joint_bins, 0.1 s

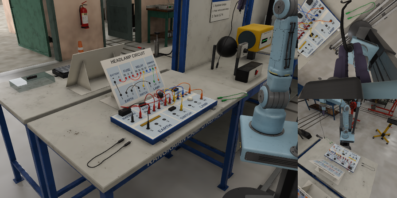R joints 77 -2 19 70 -41 124 -42, 259 -294 521, 14 -16 -98, -84 -53 -3, 10. Torso joints 515. Base. Camera 335 1231 666, 24 -87 -43, -96 -27 0

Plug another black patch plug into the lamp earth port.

128 128 128 128 128 128 128 0 128 131 132 128
